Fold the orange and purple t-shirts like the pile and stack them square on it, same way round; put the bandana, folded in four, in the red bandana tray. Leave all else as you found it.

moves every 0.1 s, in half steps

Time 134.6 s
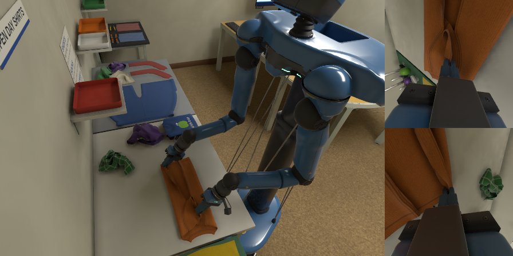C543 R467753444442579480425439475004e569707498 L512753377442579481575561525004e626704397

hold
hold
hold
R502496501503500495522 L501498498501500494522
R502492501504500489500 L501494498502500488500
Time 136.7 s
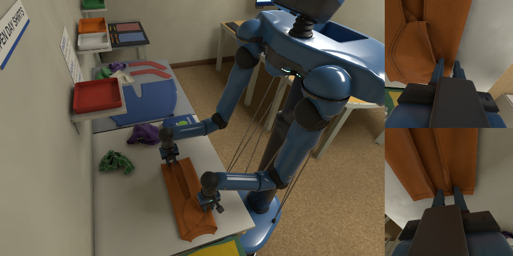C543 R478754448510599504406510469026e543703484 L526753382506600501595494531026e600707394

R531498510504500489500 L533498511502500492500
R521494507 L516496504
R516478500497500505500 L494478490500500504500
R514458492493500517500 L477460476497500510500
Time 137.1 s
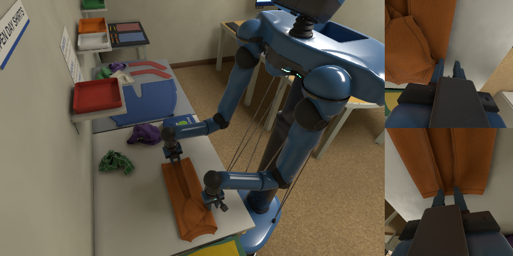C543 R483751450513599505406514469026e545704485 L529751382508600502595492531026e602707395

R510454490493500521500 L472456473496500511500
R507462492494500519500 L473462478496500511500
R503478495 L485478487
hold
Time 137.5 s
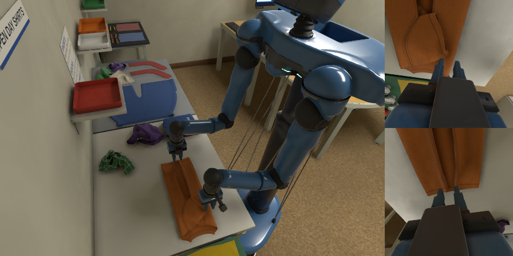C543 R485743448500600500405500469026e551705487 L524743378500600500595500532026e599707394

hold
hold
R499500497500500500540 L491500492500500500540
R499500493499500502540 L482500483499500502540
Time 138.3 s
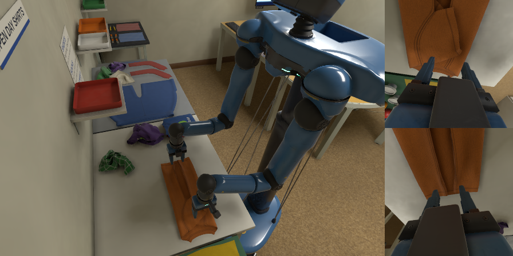C543 R485746445500600500405500468057e551705487 L516746371500600500595500532076e591706392

R499526493 L473522478
R501528494 L476528482
R500526496 L484528488
R501522498 L490522494
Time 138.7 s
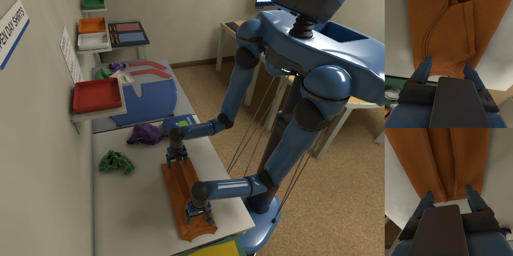C543 R485752444500600500405500468080e551705487 L511751367500600500595500531080e587706390

R500514500 L495512497
hold
hold
hold
hold
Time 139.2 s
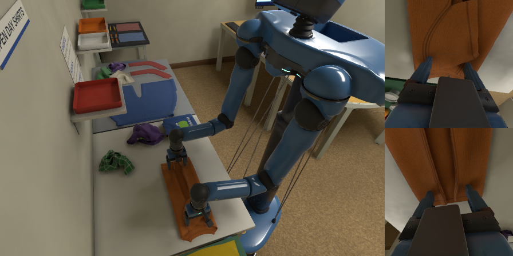C543 R485753444500600500405500468080e551705487 L510753367499600500595500531080e586706390

L500500500
R501504498 L500504500
R503506499 L500506500
R502506501 L502506501
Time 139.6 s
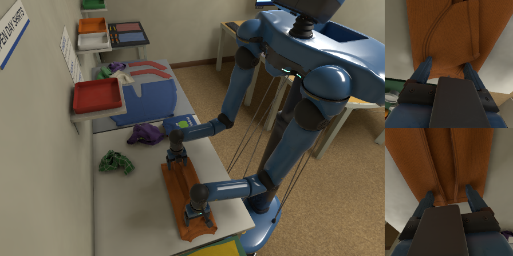C543 R485754444500600500405500468080e551705487 L510754367499600500595501531080e586706390

R502504501 L503504499
R500504500
hold
hold
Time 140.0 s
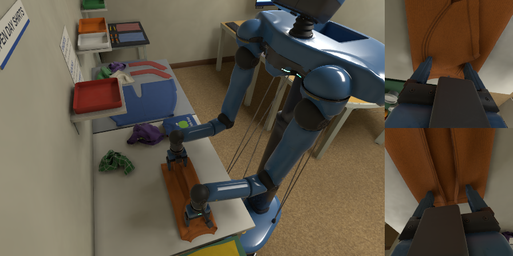C543 R485755444500600500405500468080e552705487 L511754366499600500595501531080e587706390

R500502500 L500502500
hold
hold
hold
R496500500500498500500 L504498505498496499500
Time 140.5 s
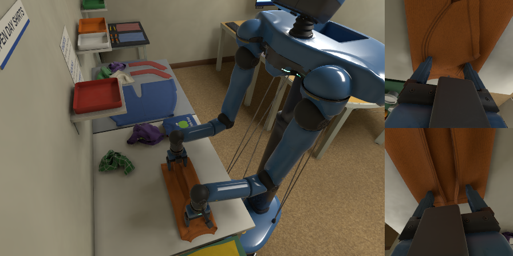C543 R485755444500600500405500468080e552705487 L511754366499600500595500531080e587706390

R489500499500492500500 L511500509498490499500
R480502495500486500500 L520502514501484498500
R470502492500478500500 L527502517500476500500
R465502489500474500500 L531500522500472500500
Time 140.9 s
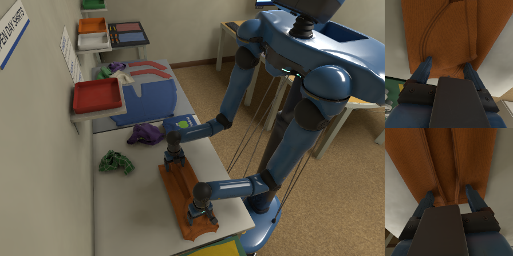C543 R481756443500600500409500458080e548704485 L515755369500600500590500543080e591706392

R466502488500472500500 L534502526500474500500
R467500486500472500500 L533502528500474500500
R468502484500474500500 L530500528500472500500
R469502482500474500500 L527500529500472500500
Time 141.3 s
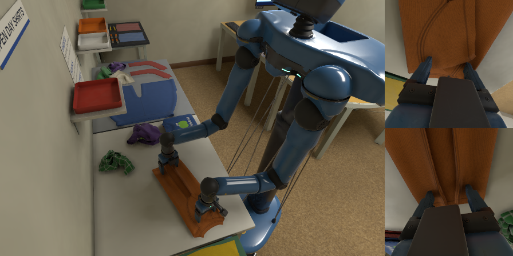C543 R473756440500600500420500440080e541702481 L522755375500600499579500561080e599707394

R470502481500472500500 L528502532500474500500
R471502479500472500500 L528502532501474498500
R472502477500472500500 L525502533501472498500
R480502482500480500500 L518502526500478500500
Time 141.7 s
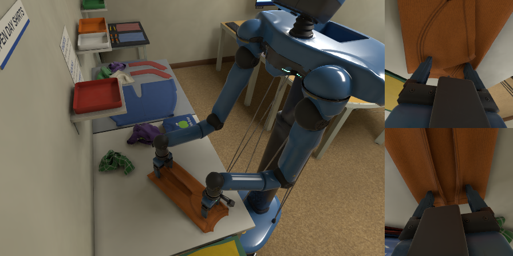C543 R467756435500600500434500425080e534699477 L528755382500600499565500576080e606707395

R492502491500490500500 L508500514
L503500504
hold
hold
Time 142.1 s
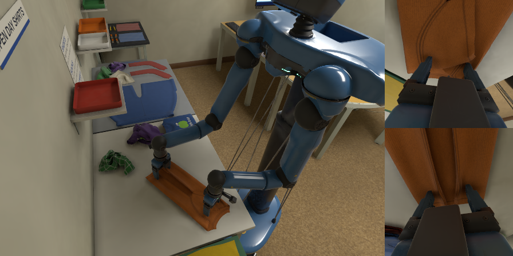C543 R465756434500600500438500422080e533698476 L529755384500600499562501579080e607707395

R496502495500496500500 L503500506503494499500
R488502484500484500500 L513502521503484499500
R481502476500476500500 L519502531502476501500
R479502472500474500500 L521500537500474500500
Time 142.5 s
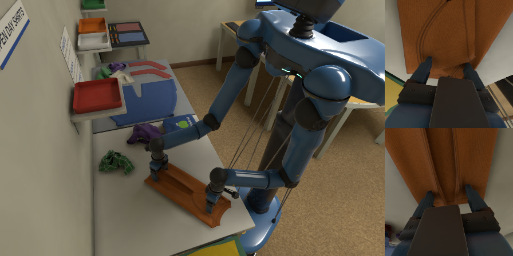C543 R462756430500600500449500414080e530697474 L532755389500600500551500586080e610707395

R482502471500474500500 L520502539500474500500
R483502470497472501500 L517502539501472498500
R485502469498472499500 L514502540503472499500
R488502468500474500500 L513502542502474501500
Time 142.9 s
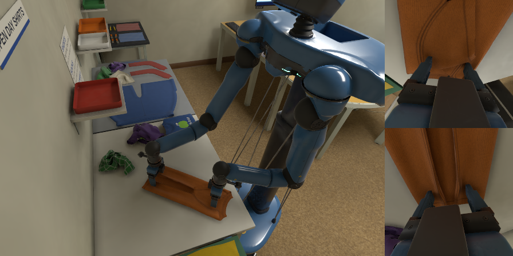C543 R459756424500600500468500405080e525693469 L536756397500600500532500595080e615706394

R489502466499472502500 L510502543500474500500
R494502467500472500500 L510502543501472498500
R496502466500474500500 L508502543501472498500
R496502466500472500500 L505502544503474499500
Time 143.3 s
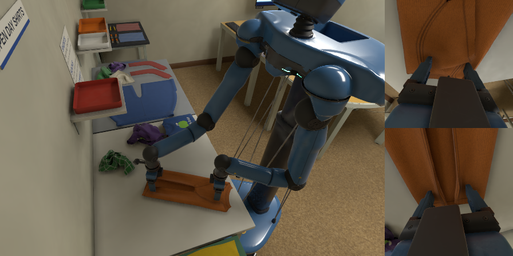C543 R457756416500600500488500401080e522689464 L538756407500600500511500599080e616706392

R496502466500472500500 L503502543503474499500
R499502465500474500500 L502502542501472498500
R504502465499474502500 L499502543500472500500
R505502466499472502500 L498502545502472501500
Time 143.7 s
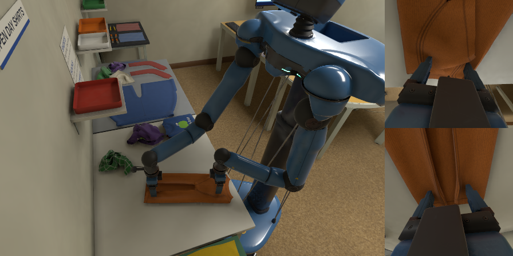C543 R457756409499600500509500400080e519684459 L538756416500600500490500600080e614706391

R508502465500472500500 L496502544503474499500
R510502466500472500500 L494502543503474499500
R509502471498476499500 L493502537501476498500
R510504478498482499500 L493502528501480498500
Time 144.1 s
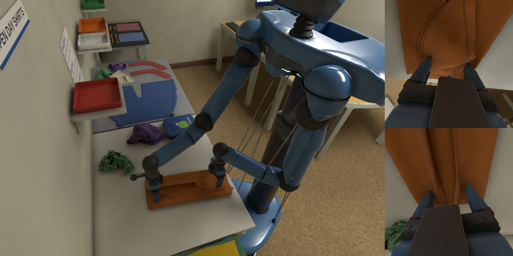C543 R459756402500600500528500404080e518681455 L537756425500600500472500596080e609707391

R506502485500488500500 L494502519502488501500
L498502508502496501500
hold
hold
R500498500 L500498500
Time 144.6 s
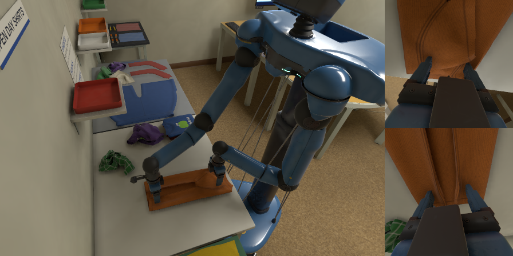C543 R460756401500600500531500405080e518680453 L537756427500600500468500595080e608707391

R500484500e500482500 L500484500e500482500
R500468500e500464500 L498468499e500464500
R500454500e500456500 L498454499e499456502
R502450501e501460503 L500450500e499458502
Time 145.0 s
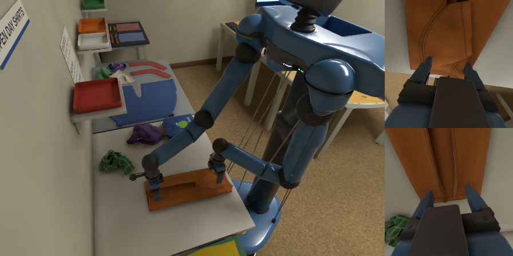C543 R460750401500600500531500405080e518674453 L537749427500600500468500595080e608701391

R502450501e502462501 L502452501e500458500
R500462500e500458500 L500462500e500458500
R500478500e497462498 L500478500e500466500
hold
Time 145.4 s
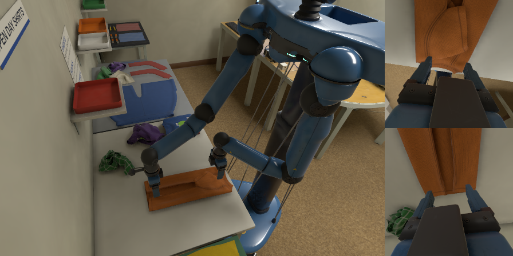C543 R460741401500600500531500405080e518665453 L537741427500600501469499595080e608692391

hold
hold
hold
hold
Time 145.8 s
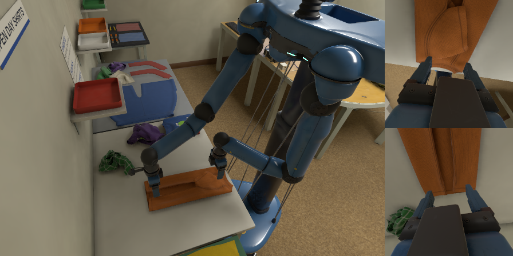C543 R460741401500600500531500405080e518665453 L537741427500600501469499595080e608692391

R507498508500506500464 L502500497500506500464
R515498518498512499500 L505500491502514501500
R525496528498520499500 L510500487502524501500
R532494537498526499500 L512498484502530501500
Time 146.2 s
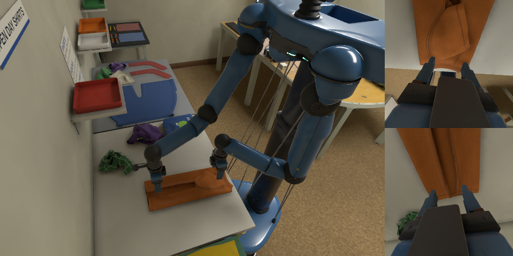C543 R464741405500600499520499402054e522671458 L538741424500600502482498598059e610692391

R535496540498528499500 L510498483503532502500
R537496539498526499500 L510500483503532504500
R538496538499526497500 L511500485501532503500
R538498535499528497500 L511500485502532501500
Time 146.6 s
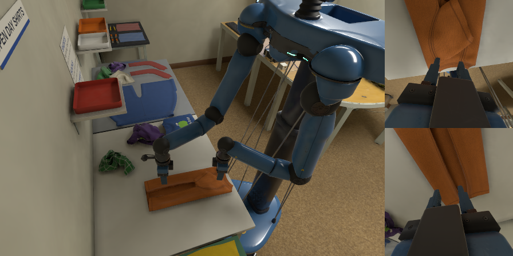C543 R472740414501600497499497400044e531680467 L540741421499600504506496600044e615691389

R539500533501528498500 L509500484502532501500
R541500532501526498500 L509500484501530503500
R542498531498526499500 L510500487501530503500
R543498529498528499500 L510500487501530503500
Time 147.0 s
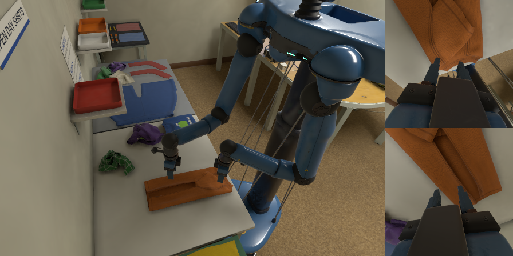C543 R481739421501600496478496402044e540685474 L542741418498600505530495595044e618690389

R544500527499528497500 L507500488501528503500
R545500526499526497500 L509500489502528501500
R547500522499526497500 L509500489502528501500
R548500520499528497500 L506500490501526503500
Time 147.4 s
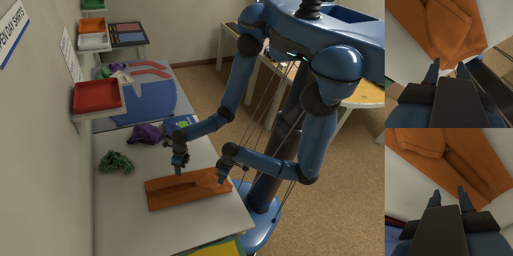C543 R491739426502600495459496409044e549689481 L544741415498600507549495587044e621690389

R551500520499530497500 L505502491499528502500
R554502519499530497500 L508502491499528502500
R555502520499532497500 L508502491501530503500
R557502521499534497500 L507502492500532504500
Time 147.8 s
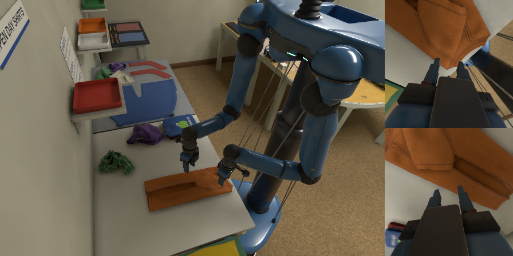C543 R503740430502600494438496422044e558691488 L545742413498600508568496574044e624689389

R562504521497536496500 L507502492500532504500
R562506521498536495500 L507504492501532503500
R562506521498536495500 L507506492501530503500
R560508520500536496500 L504506493501530503500
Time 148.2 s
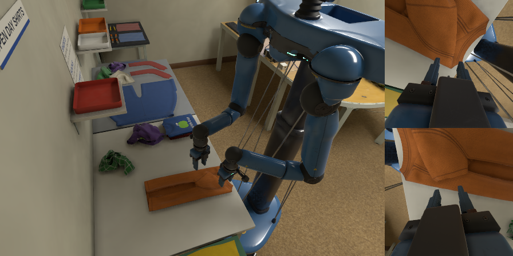C543 R517741435503600492419498442044e567692498 L547743411497600509583498555044e626688389

R558508519499534497500 L504506493501530503500
R555508517497530496500 L506508494501526503500
R552510518497528496500 L505508496501524503500
R547512515499524497500 L505508496501520503500
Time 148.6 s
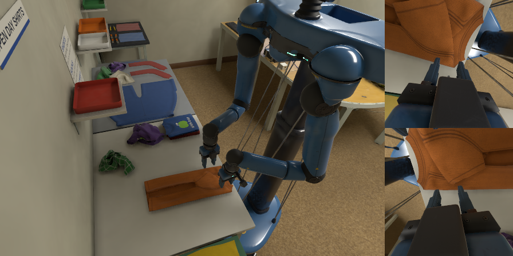C543 R529743438503599490408499462044e574691507 L547745410497599510593499538044e628688390

R541514514501518498500 L505512496499516502500
R537516512501514498500 L504516497499512502500
R535526508499510497500 L504522497499510502500
R530536503499508497500 L504530497500508500500
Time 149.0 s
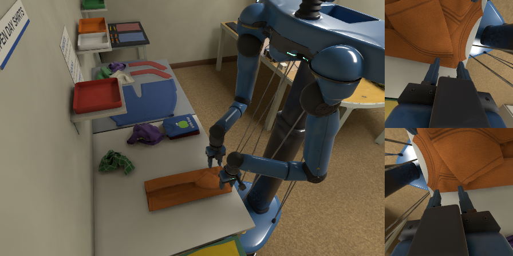C543 R537748440503599490404500471044e577690514 L548749409497599510596500529044e629688390

R522534501 L503528499500506500500
R514526499500502500500 L500520500
R507514499 L500510500
hold
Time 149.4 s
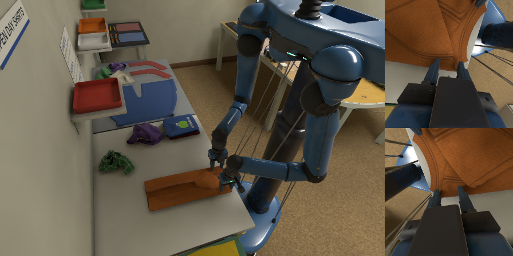C543 R540753440503599490404500473044e577689516 L549753409497599510596500527044e629688390

L500500500
hold
R500500500
R501506498 L498506499
R499510497 L497512501
R497510496 L496512503
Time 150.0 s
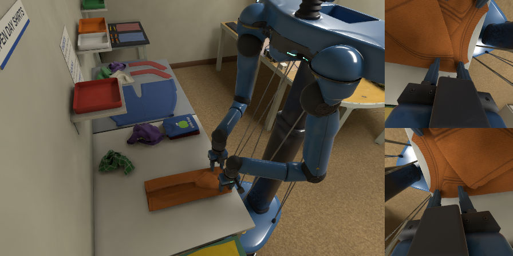C543 R540754440503599490404501473044e577689515 L548755409497599510596500527044e628688390

R497508496 L496510503
R499506497 L497508501
R501504498 L500506500
R500504500 L500504500
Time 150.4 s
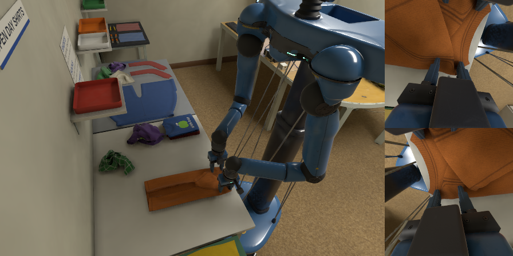C543 R540755439503599490404501473044e576690515 L548756410497599510596501527044e628688390

R500504500 L500504500
R500504500
L500504500
R500504500
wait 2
R500504500500500500490 L500504500500500500490
R500504500500500500490 L500504500500500500490
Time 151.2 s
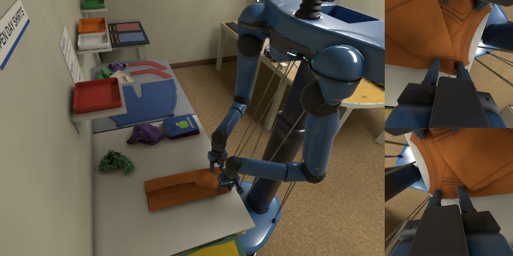C543 R540756440503599490404500473044e576690515 L548756410496599509596501527044e628688390

R500506500500500500490 L500504500501500498490
hold
R500504500500500500490
R498504499500500500490
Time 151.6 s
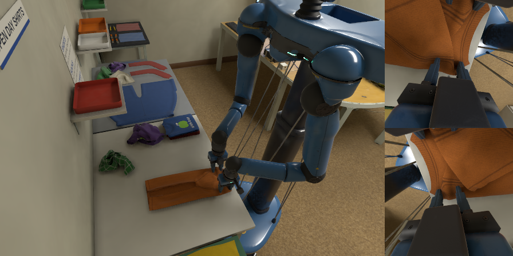C543 R540756439503599490404500473034e576690515 L548756410496599509596501527042e628688390

R498504499500500500490 L500506500
L502506501501500498490
R500506500498500499490 L503504499501500498490
R500504500498500499490 L503504499501500498490
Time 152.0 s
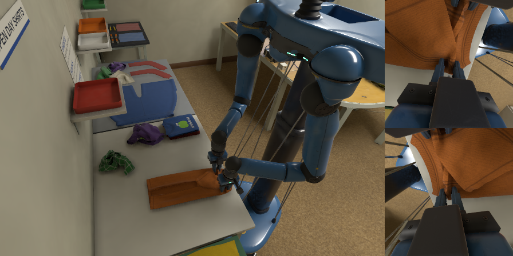C543 R539756439504599490404501473016e576690515 L547756410496599510596501527018e628688390

R501504503500500500492 L503506499501500498490
R501506503500500500492 L503506499501500498492
R502504501500500500495 L504506500501500498492
L504506500
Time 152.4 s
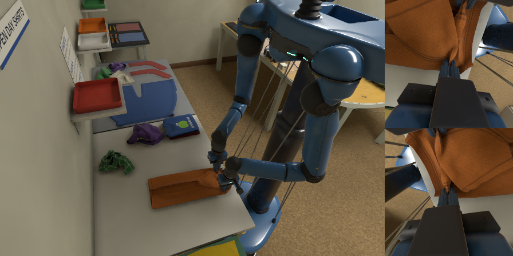C543 R539756439503599490404500473006e576690515 L547756410496599510596501527006e628688390

L504504500
R500506500
hold
L503506499
R502504501
hold
hold
hold
hold
R500506500 L503504499
hold
L503506499
hold
R500504500
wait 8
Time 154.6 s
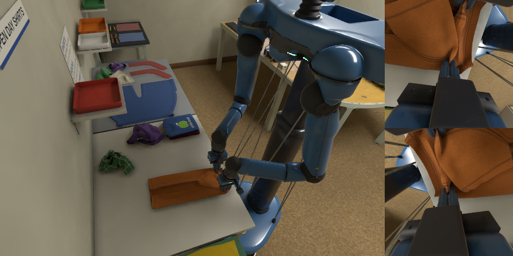C543 R540756439503599490404500473006e576690515 L547756410496599510596501527005e628688390

hold
hold
R502506501
hold
R500504500
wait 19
R503496502501500503500 L506496501499500502500
R505484503499500506500 L508484502498500503500
R507470504498500508500 L510470503498500508495
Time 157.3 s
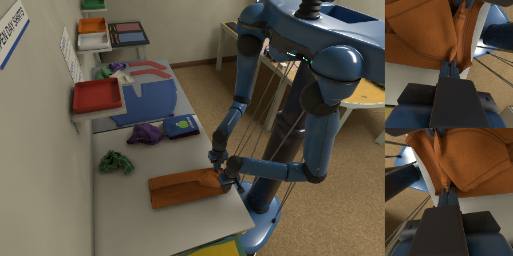C543 R540754440501599489404498473006e576689516 L548754410495599509596502527005e629688389

R507458504497502510490 L510458503496500511500
R505454503496502511500 L506454501496500511500
R503456502496500511500 L502454501497500510500
R498456499497500510500 L498454499497500510500
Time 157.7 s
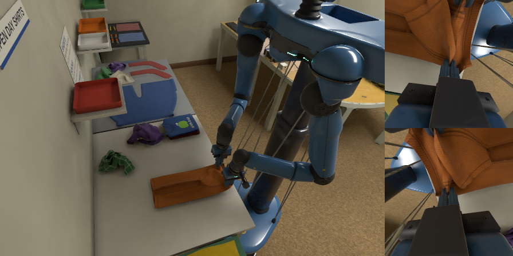C543 R541745440493599487404490474005e577688521 L550745410487599507596511527005e635685386

R494456499497500510500 L497454498497500510500
R492456498497500510500 L493456496495500509500
R490456497497502510500 L489456499495500509500
R488456498497502510500 L486456497497500510500
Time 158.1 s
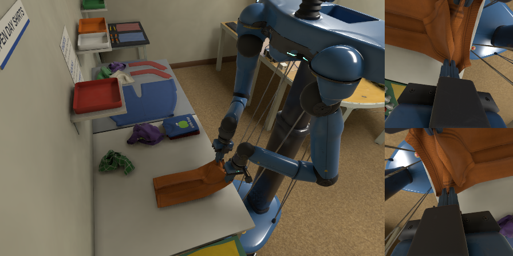C543 R540735440486598484405482475005e576687523 L548735410480598504595519527003e636685384

R484456496497500510500 L484456496497500510500
R481456494498500508500 L481456494498500508500
R478456494498500508500 L478458494498500508500
R481466494498500508500 L480466495497498505500
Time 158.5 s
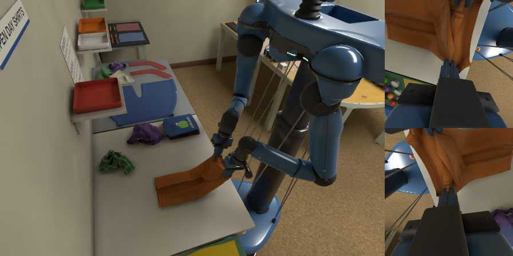C543 R536725439480596482406476476005e576688521 L544725409473596502593525526003e634685384

R485476494 L484476496497500505500
R490486497 L492486498
L498496499
R500500500499500502500
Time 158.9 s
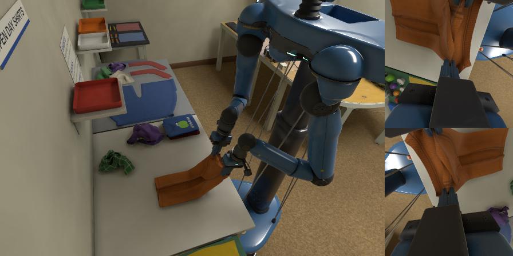C543 R533721438478596482407474476005e575689519 L542721408471596501592528526003e633686385

hold
hold
hold
hold
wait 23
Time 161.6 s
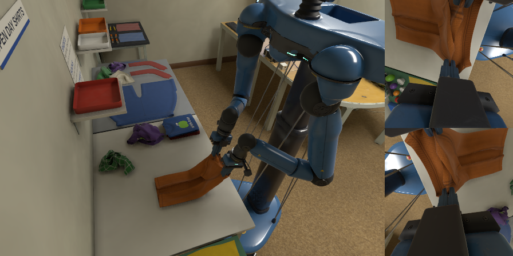C543 R533722438477596482407473476005e575689520 L542722408471596501592528526003e633686385

R489496499 L488496498
R476492493 L475492495501500498500
R462490490501500498500 L462490490
R451488489502500497500 L452490487502498497500
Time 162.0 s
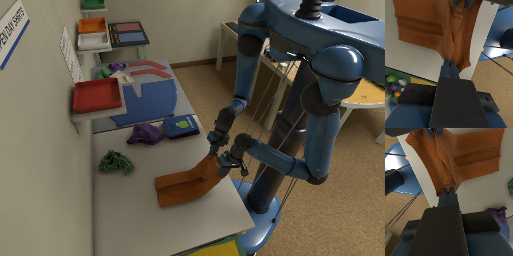C543 R529720437478596482407474476005e575690515 L537720407472596502593527526003e628688388

R449490489503500495500 L448490487502498497500
R450494488502500497500 L450492488500500496500
R451496489502500497500 L451494489501500494500
R453496490503500495500 L451496489501500494500
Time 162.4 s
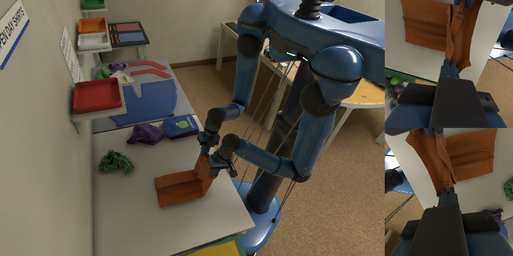C543 R517719434482597483406478475005e572692504 L526719404476597503594523527003e614691393

R454496488501500494500 L454498488503500495500
R454498488501500494500 L454500488503500495500
R454502488504500493500 L453500490501500494500
R456504489504500493500 L453502490502500492500
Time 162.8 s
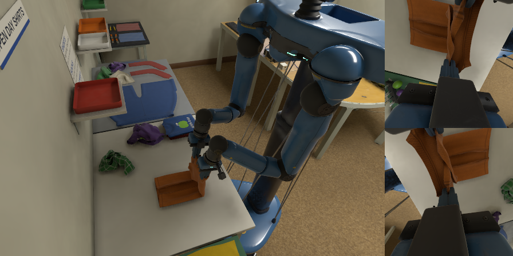C543 R507719432487598485405484475005e565692495 L515719402480598504594518528003e600692395

R456508489503500490500 L456510489503500490500
R455514491503500490500 L456516489504500489500
R455520491504500489500 L458520490504502489500
R458526490504500489500 L458524490504502489500
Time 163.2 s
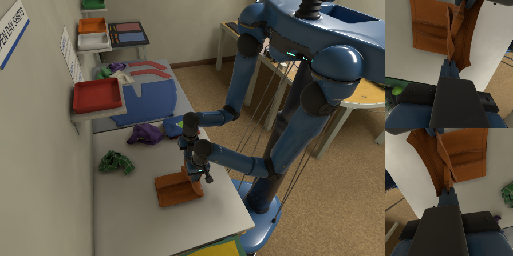C543 R497722430495599488404492474005e556691487 L506722400489599507596509527003e587691395

R458528488505500487500 L458528490504500489500
R459530491505498487500 L459530491505500487500
R462532490504498489500 L462532490505500487500
R462532490504500489500 L462532490504500489500
